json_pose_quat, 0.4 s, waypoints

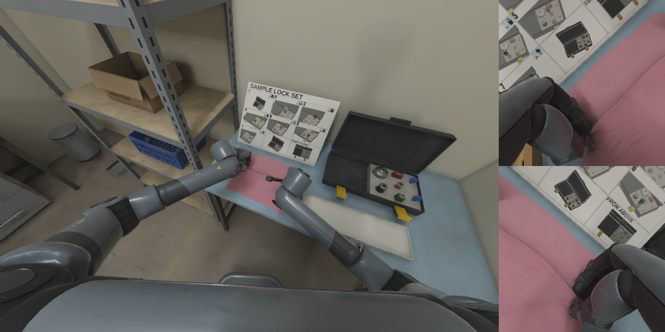R 513 -152 17, 1 0 -100, 94 -34 1, 10, tips 16 33 124, 25 61 124, 6 58 124, -13 40 67. L 605 48 17, 1 0 -100, -87 49 -1, 6, tips 17 -32 123, 24 -55 125, 6 -55 125, -13 -56 121. Base. Camera 123 3 645, 61 3 -79, 4 -100 0
{"right": {"position": [0.513, -0.152, 0.017], "rotation": [0.004, 0.819, 0.574, 0.004], "gripper": 0.010, "thumb": [0.016, 0.033, 0.124], "index": [0.025, 0.061, 0.124], "middle": [0.006, 0.058, 0.124], "ring": [-0.013, 0.040, 0.067]}, "left": {"position": [0.605, 0.048, 0.017], "rotation": [0.003, -0.504, 0.864, -0.004], "gripper": 0.006, "thumb": [0.017, -0.032, 0.123], "index": [0.024, -0.055, 0.125], "middle": [0.006, -0.055, 0.125], "ring": [-0.013, -0.056, 0.121]}, "base": [0.000, 0.000, 0.000]}

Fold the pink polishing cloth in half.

{"right": {"position": [0.513, -0.152, 0.013], "rotation": [0.004, 0.817, 0.577, 0.003], "gripper": 0.000, "thumb": [0.017, 0.041, 0.124], "index": [0.025, 0.056, 0.124], "middle": [0.006, 0.050, 0.124], "ring": [-0.013, 0.040, 0.066]}, "left": {"position": [0.605, 0.048, 0.013], "rotation": [0.001, -0.507, 0.862, 0.002], "gripper": 0.000, "thumb": [0.016, -0.039, 0.124], "index": [0.023, -0.048, 0.124], "middle": [0.006, -0.047, 0.125], "ring": [-0.013, -0.048, 0.121]}}
